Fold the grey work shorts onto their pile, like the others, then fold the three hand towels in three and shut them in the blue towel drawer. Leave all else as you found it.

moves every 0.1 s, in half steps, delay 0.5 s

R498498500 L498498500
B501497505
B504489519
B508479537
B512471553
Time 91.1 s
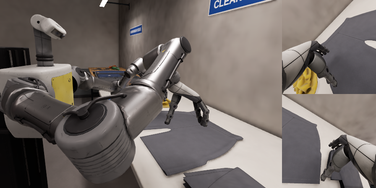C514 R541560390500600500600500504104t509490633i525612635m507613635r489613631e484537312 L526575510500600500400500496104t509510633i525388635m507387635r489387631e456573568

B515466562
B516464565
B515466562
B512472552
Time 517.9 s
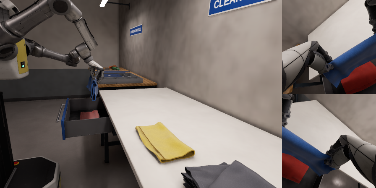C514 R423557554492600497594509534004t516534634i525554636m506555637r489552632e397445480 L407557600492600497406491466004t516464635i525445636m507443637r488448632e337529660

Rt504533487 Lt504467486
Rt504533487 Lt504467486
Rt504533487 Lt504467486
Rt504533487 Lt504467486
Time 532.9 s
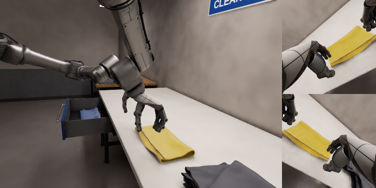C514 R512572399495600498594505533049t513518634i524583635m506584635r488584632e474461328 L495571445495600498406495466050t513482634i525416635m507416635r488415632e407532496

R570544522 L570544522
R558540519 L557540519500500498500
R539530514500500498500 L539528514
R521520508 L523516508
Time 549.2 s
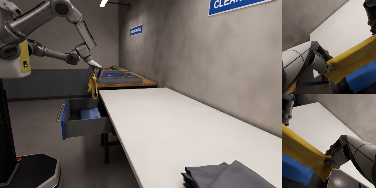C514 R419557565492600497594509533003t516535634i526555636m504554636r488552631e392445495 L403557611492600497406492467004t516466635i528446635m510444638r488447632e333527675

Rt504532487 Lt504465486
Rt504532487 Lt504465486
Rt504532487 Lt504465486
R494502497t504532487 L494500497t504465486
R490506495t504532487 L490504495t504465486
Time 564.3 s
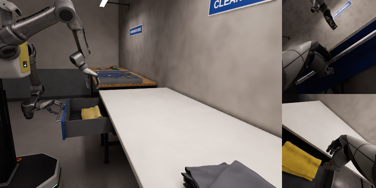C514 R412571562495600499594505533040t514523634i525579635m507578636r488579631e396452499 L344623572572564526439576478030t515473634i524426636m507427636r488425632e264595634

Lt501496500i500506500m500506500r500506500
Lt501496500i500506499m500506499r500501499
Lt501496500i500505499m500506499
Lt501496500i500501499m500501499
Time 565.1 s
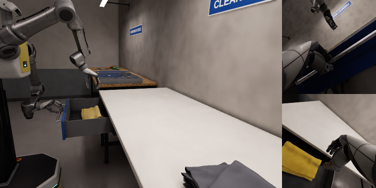C514 R412571562495600499594505533040t514523634i525579635m507578636r488579631e396452499 L344623572572564526439577478006t516463634i525440636m507441636r488438632e264595634

Lt502474488i497517492m499510495
Lt502475489
Lt502476490
Lt502476490m500506497
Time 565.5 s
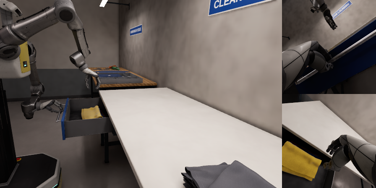C514 R412571562495600499594505533040t514523634i525579635m507578636r488579631e396452499 L344623572572564526439576478002t517459634i525441636m507442636r488437631e264595634

Lt502476489i496514494
Lt502476489
Lt501476489
Lt501476489
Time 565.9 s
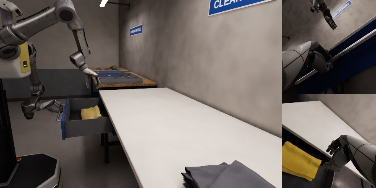C514 R412571562495600499594505533040t514523634i525579635m507578636r488579631e396452499 L344624572572565526439576478000t517457633i526444634m506446634r488439630e264595634

Lt501476489
Lt501476489
Lt501476489
Lt501476489
Lt501476489
Lt501476489i495515493
Lt501476489
L498494498t501476489m499505498
L504492500t501477490e512498505
L514492503t500477490
L525492508t500476489m500503498
L539492514t500475489i500512495m500504498
L549494516t500474489m500503498r500500501
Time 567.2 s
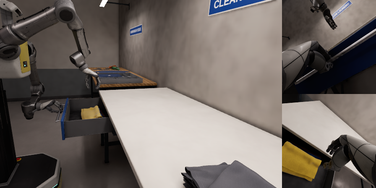C514 R412571562495600499594505533040t514523634i525579635m507578636r488579631e396452499 L344624572572565526439576478000t517457633i523444635m507446634r488440630e264595634

L553494519t500474489i499511495
L553492519t500474488m500504498e537494513
L551492519t500474488i498511495r500502500
L551492519t500474488i499513494
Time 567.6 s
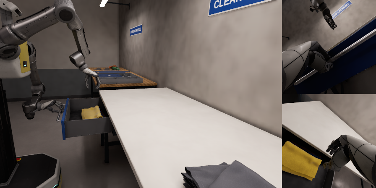C514 R412571562495600499594505533040t514523634i525579635m507578636r488579631e396452499 L347624573572564526439576479000t517458633i522446634m506449633r488441629e266595635

L553492519t500474489
L553492519t500474489r500502499
L553492517t500474489i495511495
L553492517t500474488e537490509
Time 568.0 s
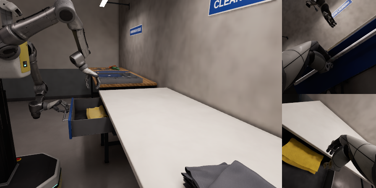C514 R412571562495600499594505533040t514523634i525579635m507578636r488579631e396452499 L357624576572564526439576478000t517457633i523447634m506449633r488441630e272594637

L553492517t500473488e539490512
L553492519t500474488m499503498e535490509
L553492519t501473488e534492507
L551492519t501474488i496511494e534490507
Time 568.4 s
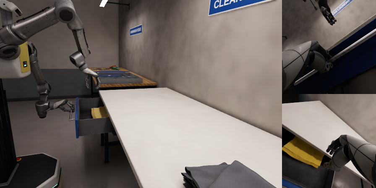C514 R412571562495600499594505533040t514523634i525579635m507578636r488579631e396452499 L367624580572564526439577478000t517458633i527449633m507450633r488444630e278593638

L553492519t501474488
L553492519t501474488
L553490519t501474489
L551490519t501474489
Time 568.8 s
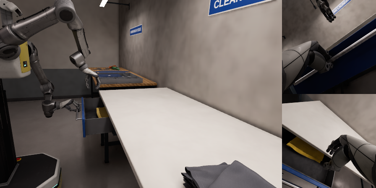C514 R412571562495600499594505533040t514523634i525579635m507578636r488579631e396452499 L377624584572564526439577478000t517458633i526449634m507450633r488445629e285592639

L553490519t502474489i495511495
L553490519t502474488e538486505
L553490519t502473488i494511494e540486506
L553492519t503474489i493511494e538486503
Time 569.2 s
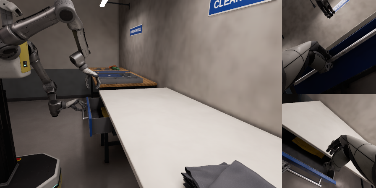C514 R412571562495600499594505533040t514523634i525579635m507578636r488579631e396452499 L388624587572564526439577478000t517457633i527449633m506450633r488445629e291590640

L549490518t503474489
L543490516t503473488
L535490513t503473488
L525490510t503473488
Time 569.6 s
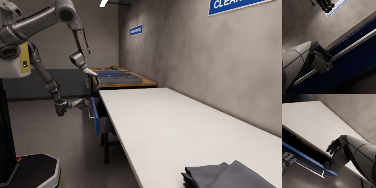C514 R412571562495600499594505533040t514523634i525579635m507578636r488579631e396452499 L398624591572564526439577478000t517458633i528450633m506450633r488445629e297588640

L514490505t503473488
L506490503t503473488
Lt503473488
Lt503473488
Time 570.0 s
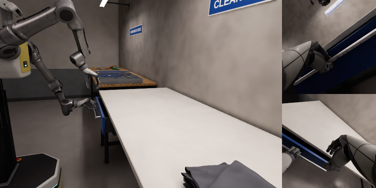C514 R412571562495600499594505533040t514523634i525579635m507578636r488579631e396452499 L408624594572564526439577478000t517458633i522448633m506450633r488445629e303586640

Lt503473488
L502490502t503473488
L504490502t503473488
L508490505t503473488
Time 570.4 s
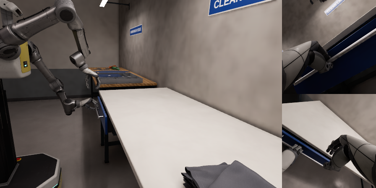C514 R412571562495600499594505533040t514523634i525579635m507578636r488579631e396452499 L411624595572564526439577478000t517458633i522448633m506450633r488445629e305586640

L514490505t503473488
L517490508t503473488
L519490508t503473488
L519490508t503473488
L519490508t503473488
L519490508t503473488
L517490508t503473488
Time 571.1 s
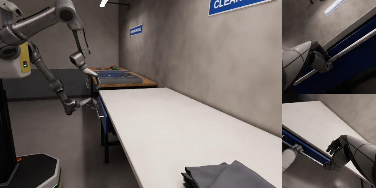C514 R412571562495600499594505533040t514523634i525579635m507578636r488579631e396452499 L412624596572564526439577479000t517458633i522448633m506450633r488445629e305585640

L515490507t503473488
L510490505t503473488
Lt503473488
L500490502t503473488
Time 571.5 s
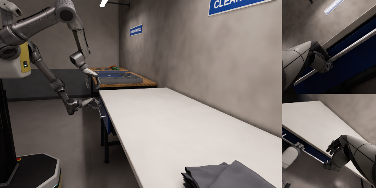C514 R412571562495600499594505533040t514523634i525579635m507578636r488579631e396452499 L416624597572564526439577479000t517458633i522448633m506450633r488445629e307585640

Lt503473488
Lt503473488
Lt503473488
Lt503473488
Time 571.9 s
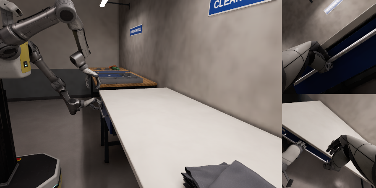C514 R412571562495600499594505533040t514523634i525579635m507578636r488579631e396452499 L419624598572564526439577478000t517458633i522448633m506450633r488445629e309584639

L504492502t503473488
L506492503t503473488
L506490505t503473488
L508490505t503473488
Lt503473488i499512495
Lt503473488
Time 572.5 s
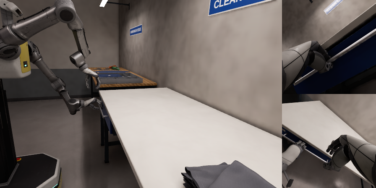C514 R412571562495600499594505533040t514523634i525579635m507578636r488579631e396452499 L419624598572564526439577478000t517458633i522448633m506450632r488445629e309584639

Lt503473488i500512494
Lt503472488
L502490502t502476490i502510495m500500499r500498501
L498490502t500491497i503497500m501490502r500491502e508494505
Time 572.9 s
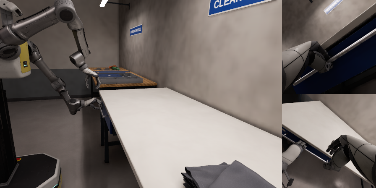C514 R412571562495600499594505533040t514523634i525579635m507578636r488579631e396452499 L420624599572564525439577479000t517458633i522448633m506450632r488445629e310584639

L496492500t498509501i503480503m500483503r500487501
L496492500t497516501i502479503m500481502r500484501
L496492500t497517501i501484501m500481502r500488500
Lt498509500i501492499m500483502
L502496502t500502500m500482503r500495500
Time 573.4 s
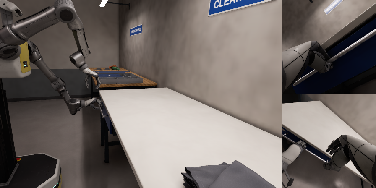C514 R412571562495600499594505533040t514523634i525579635m507578636r488579631e396452499 L420624598572564525439577479000t517459633i521449633m506450632r488444630e310584639

L500494502i500498500m500479503
L498492502t500499500m501477504r501497501
L496492502m501477503
L496492500m501478503r500501500
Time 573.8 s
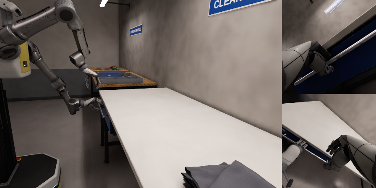C514 R412571562495600499594505533040t514523634i525579635m507578636r488579631e396452499 L419624598573564526440577478023t515472635i525428636m506438632r488428631e310583639

L494490499
L492486499m500483502
L492484497m500485502
L488482497m500487502
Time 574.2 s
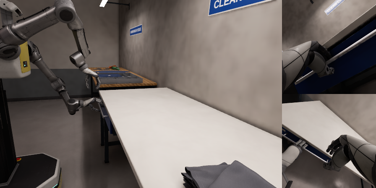C514 R412571562495600499594505533040t514523634i525579635m507578636r488579631e396452499 L418624598573564526440577478031t514474634i525425635m506431633r489423631e309584639

L478474494m500489502
L469468491m500491502
L461466490m500503500
L457464490m500512499e480500516
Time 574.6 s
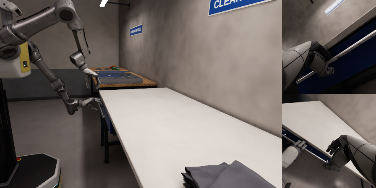C514 R412571562495600499594505533040t514523634i525579635m507578636r488579631e396452499 L416623597572564526440577478035t514474634i525425635m507422635r489424631e308584640

L459460490m500513498
L459460492500500502500
L460460494500500504500
L460458496500500504500
